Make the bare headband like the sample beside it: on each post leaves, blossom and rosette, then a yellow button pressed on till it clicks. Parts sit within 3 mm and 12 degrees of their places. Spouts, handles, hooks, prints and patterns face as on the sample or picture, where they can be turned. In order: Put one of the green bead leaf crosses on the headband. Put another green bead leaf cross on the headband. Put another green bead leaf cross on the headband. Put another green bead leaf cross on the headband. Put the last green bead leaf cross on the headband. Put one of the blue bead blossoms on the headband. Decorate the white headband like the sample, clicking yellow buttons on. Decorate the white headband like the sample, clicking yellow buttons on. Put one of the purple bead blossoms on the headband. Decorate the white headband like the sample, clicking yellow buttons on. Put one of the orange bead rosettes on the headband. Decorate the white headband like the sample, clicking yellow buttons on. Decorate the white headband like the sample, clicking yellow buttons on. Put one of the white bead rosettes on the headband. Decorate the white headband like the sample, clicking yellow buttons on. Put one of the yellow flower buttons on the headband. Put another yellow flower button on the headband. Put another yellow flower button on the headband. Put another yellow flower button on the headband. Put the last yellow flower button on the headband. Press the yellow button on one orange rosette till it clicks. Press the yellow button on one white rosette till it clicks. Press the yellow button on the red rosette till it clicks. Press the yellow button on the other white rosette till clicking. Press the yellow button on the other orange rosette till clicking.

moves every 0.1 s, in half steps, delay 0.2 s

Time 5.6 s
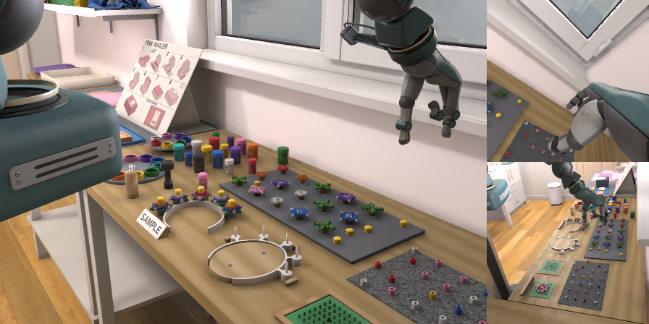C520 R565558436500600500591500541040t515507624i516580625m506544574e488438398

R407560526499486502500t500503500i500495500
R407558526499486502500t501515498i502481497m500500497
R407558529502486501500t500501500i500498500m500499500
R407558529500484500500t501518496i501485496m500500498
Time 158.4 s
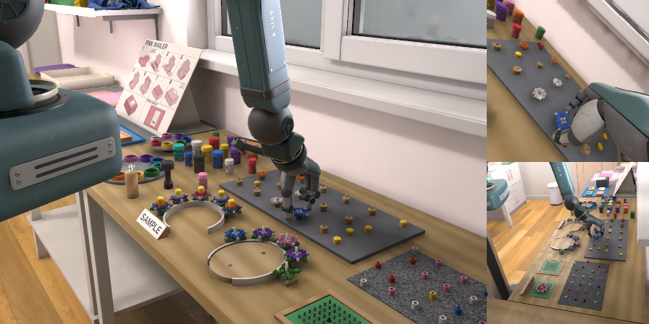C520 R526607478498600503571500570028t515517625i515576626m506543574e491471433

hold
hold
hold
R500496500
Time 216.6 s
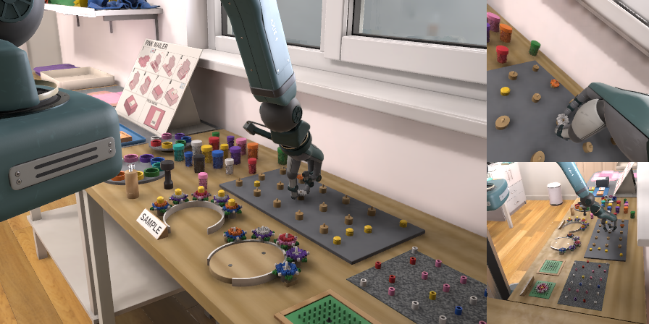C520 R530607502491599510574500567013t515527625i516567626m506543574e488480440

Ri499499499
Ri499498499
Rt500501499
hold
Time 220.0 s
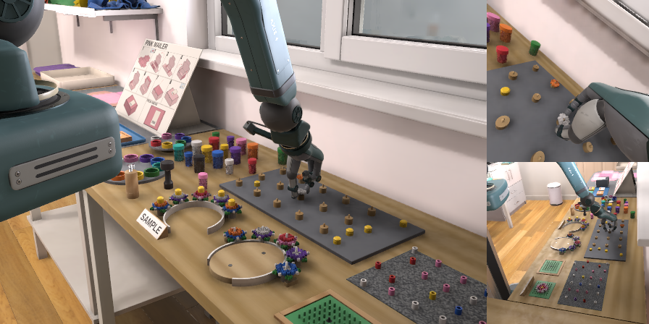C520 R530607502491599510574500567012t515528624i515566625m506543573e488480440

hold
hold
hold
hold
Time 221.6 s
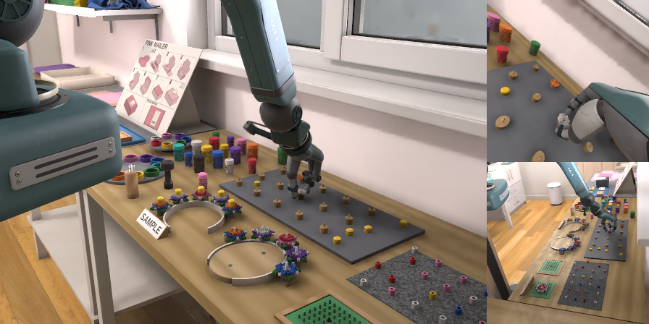C520 R530607502491599510574500567013t515527624i515567625m506543573e488480440

hold
Rt500499500i500501500
hold
hold
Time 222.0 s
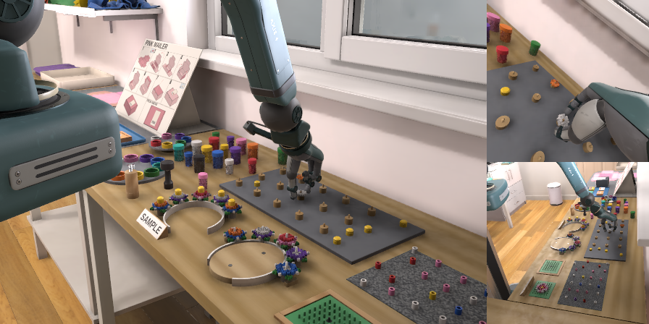C520 R530607502491599510574500567017t515524625i515569626m506543574e488480440

hold
hold
Rt500502500i500498500m500500499
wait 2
Rt500502500i500498500
Rm500500501
hold
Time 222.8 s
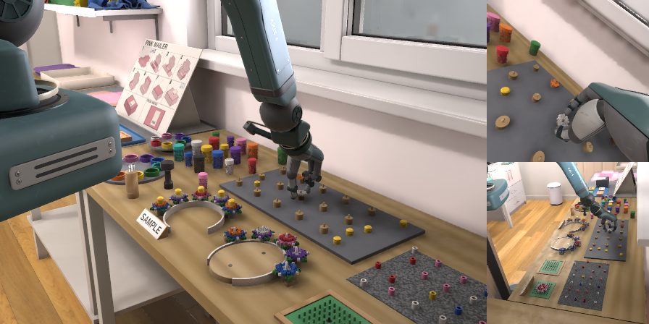C520 R530607502491599510574500567015t515526625i515568626m506543574e488480440

hold
hold
hold
hold
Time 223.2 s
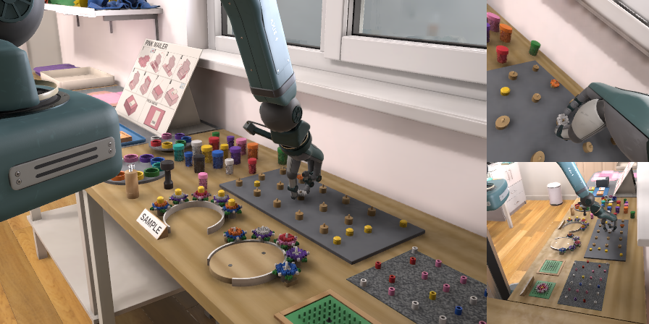C520 R530607502491599510574500567014t515527625i516567626m506543574e488480440

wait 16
R500494500
R500490500
R500488500
R500490500
hold
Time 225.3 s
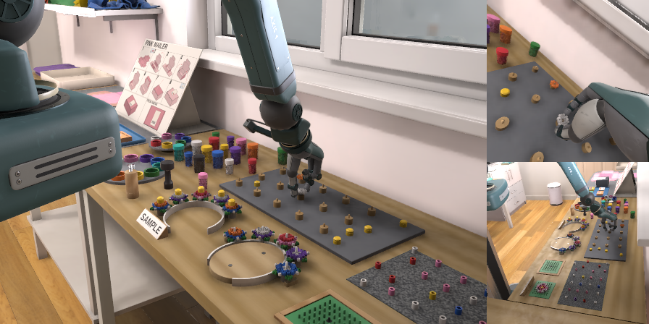C520 R530606502491599510574500567014t515527625i516567626m506543574e488479439

hold
hold
R501488496
R499476489
R495468462500504500500
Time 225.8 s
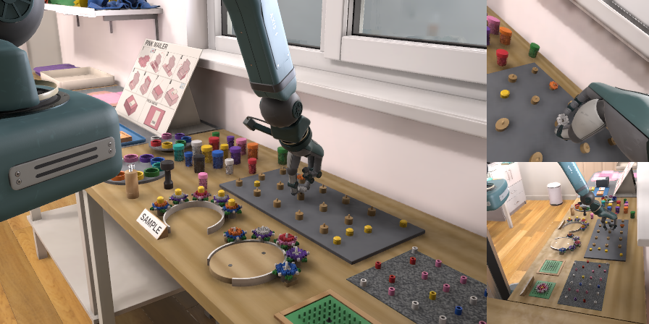C520 R530605502491599509574500567014t515527625i516567626m506543574e487477439

R490470434500506500500
R487480413500508500500
R485492401500510500500
R485498393499512502500
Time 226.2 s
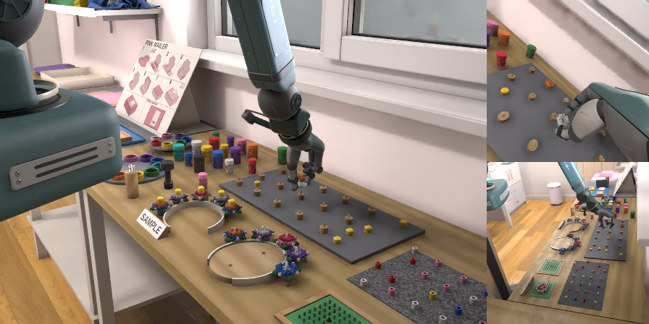C520 R529599495492599510576500565014t515527625i516567626m506543574e487470436

R485500393499514502500
R487500395500514500500
R487502392500514500500
R488500393499516502500
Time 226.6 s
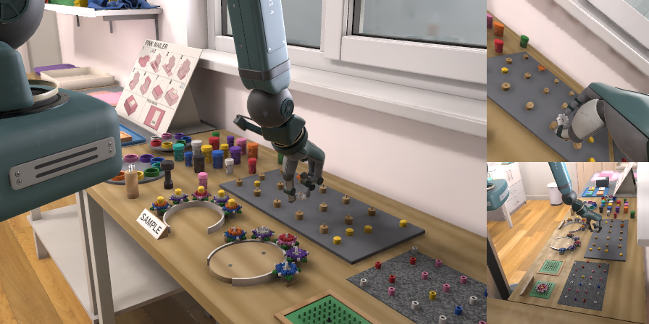C520 R526598475493599511581500559014t515527625i516567626m506543574e490463429

R487502395499516502500
R487506400500516500500
R489512407500516500500
R492520433499512502500
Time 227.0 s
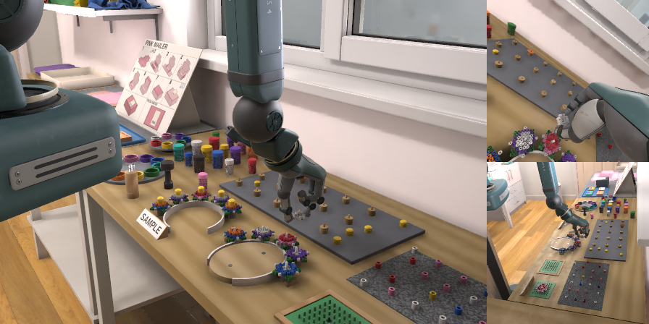C520 R523598450494599512588500548014t515527625i516567626m506543574e495459420

R497522461499508502500
R500516482
hold
hold
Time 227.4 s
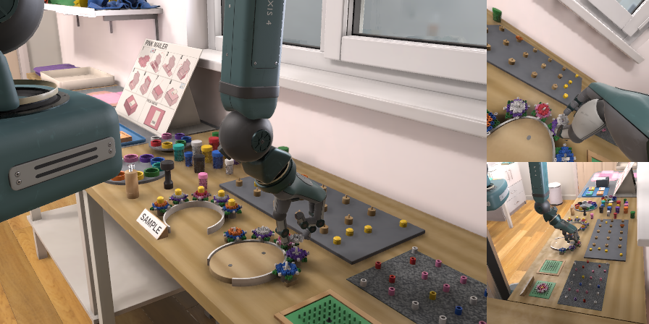C520 R521601439494599512591500542014t515527625i516567626m506543574e499461417

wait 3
R500500500
hold
hold
R500502500
R500506500
R500508500
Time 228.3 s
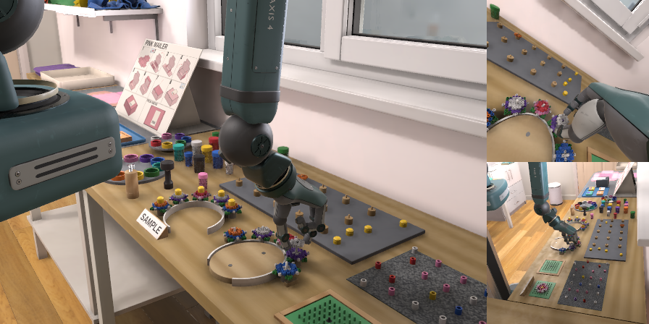C520 R521602438495599512591500541014t515527625i516567626m506543574e500462417

R500506500
R500506500
R500506500
hold
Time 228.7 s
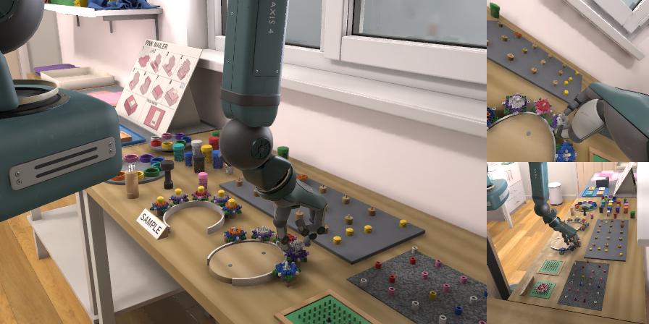C520 R521603438494599512591500541014t515527625i516567626m506543574e500463417

hold
hold
R500502500498498499500
R500506500498496499500
R499504502495490496500
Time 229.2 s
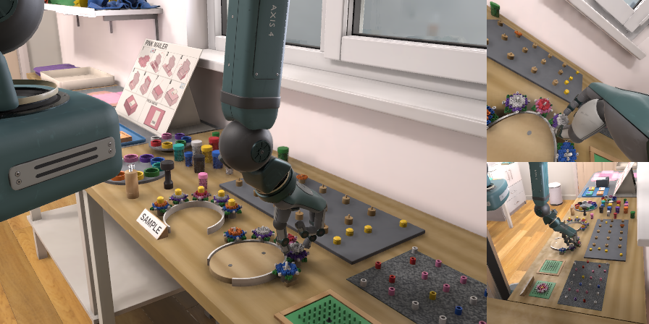C520 R521604438494599512591500541014t515527625i516567626m506543574e500464418

R500500503491484495500
R500500503488480492500
R497500503486476491500
R497500503485474490500
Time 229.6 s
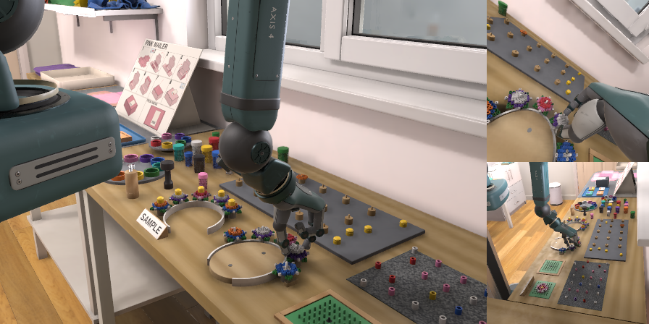C520 R521605438496600508588500547014t515527625i516567626m506543574e500465418

R497500503485474490500
R497500503485474490500
R497500503488476490500
R497500503491482492500
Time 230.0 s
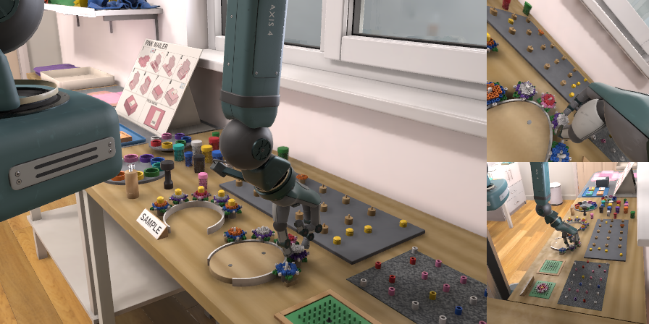C520 R521605439503600497579499562014t515527625i516567626m506543574e499464419

R497500500494488495500
R498500499497494497500
R500500500
hold
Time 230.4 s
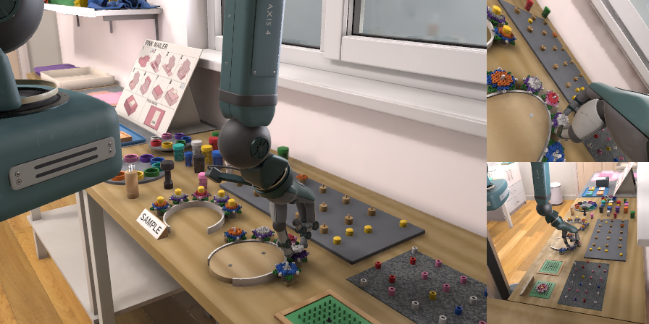C520 R521605439509599491570500572014t515527625i516567626m506543574e499464420

hold
Rt500496500i500504500
hold
Rt500496500
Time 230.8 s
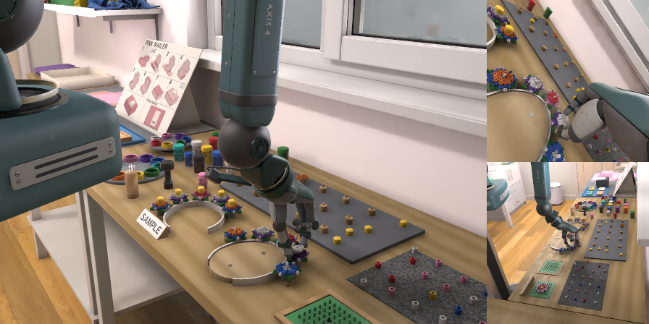C520 R521605439510599491569500572014t515527625i516567626m506543574e499464420

hold
hold
hold
R500498500
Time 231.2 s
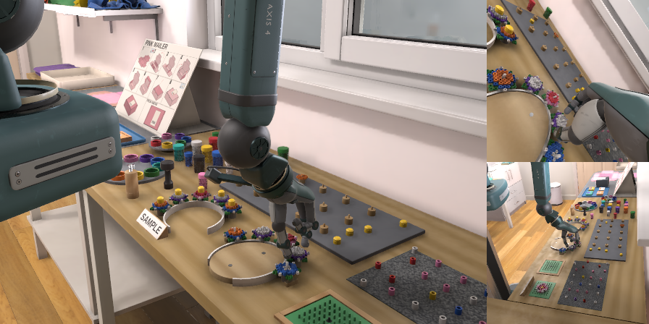C520 R521605439510599491569500572020t515522625i516571626m506543575e499464420

R500486500
R499474504
R504468527506502502500
R510470553512506505500
R514482580518512507500
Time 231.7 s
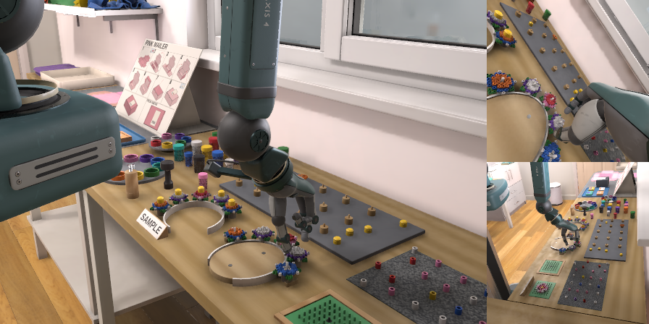C520 R521602439510599491569500572020t515522625i516571626m506543575e497462419

R515490597523514509500
R516498605525516511500
R516500605525516511500
R516500605524516512500
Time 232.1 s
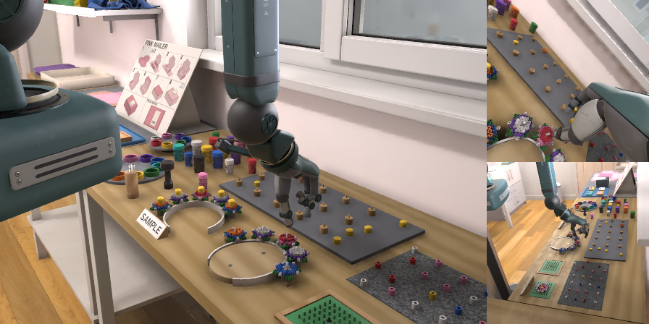C520 R524598457504600504575495566020t515522625i516571626m506543575e493460423

R516500605525518514500
R516500605525518514500
R515500607525518514500
R516500605524518515500
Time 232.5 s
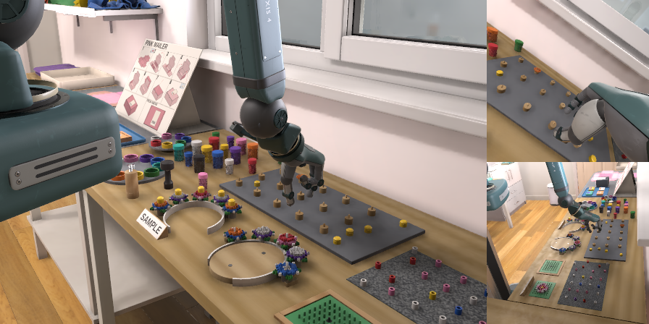C520 R527598479496598521583492555020t515522625i516571626m506543575e490465430

R516500605525518516500
R516502605525518516500
R517504604525518516500
R517508601524518518500
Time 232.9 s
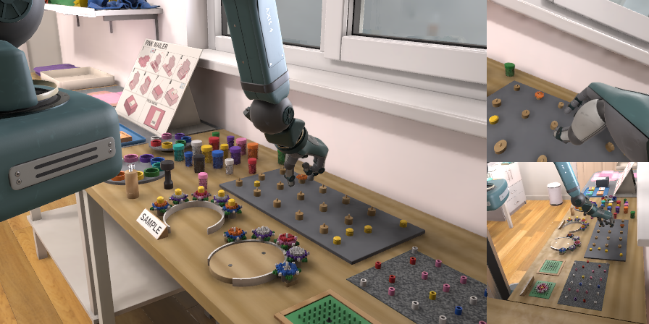C520 R530598501489592538590493542020t515522625i516571626m506543575e488472436

R515516594523518517500
R512530570518512513500
R508540543512508508500
R506538518
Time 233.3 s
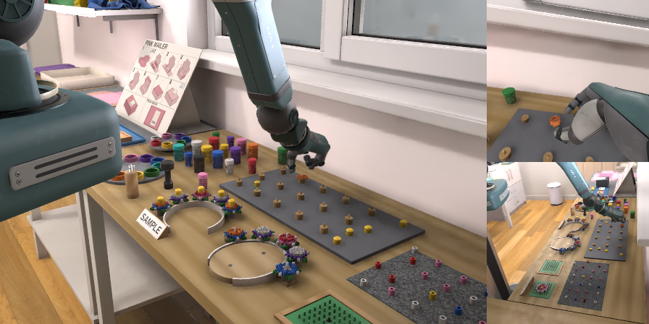C520 R533600522484583554595499530020t515522625i516571626m506543575e486484442

R502528504
R501514498
hold
hold
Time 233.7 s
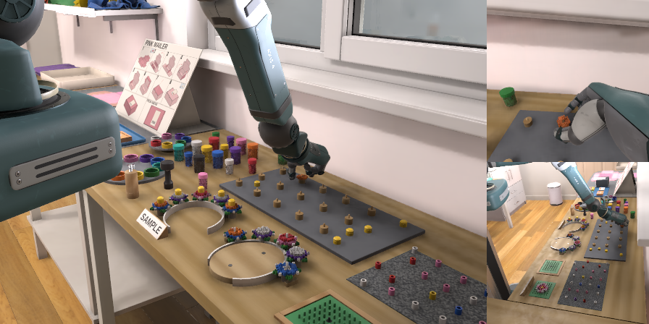C520 R533607526483580557596500528020t515522625i516571626m506543575e486495444

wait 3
Rt500503500i500498500m500500499
hold
hold
Rt500503499i500498499
hold
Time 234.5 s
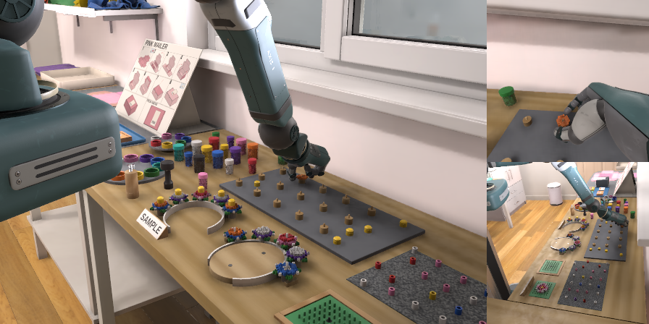C520 R534607526483580557596500528018t515524625i516570626m506543574e486495444

hold
Rm500500499
hold
hold
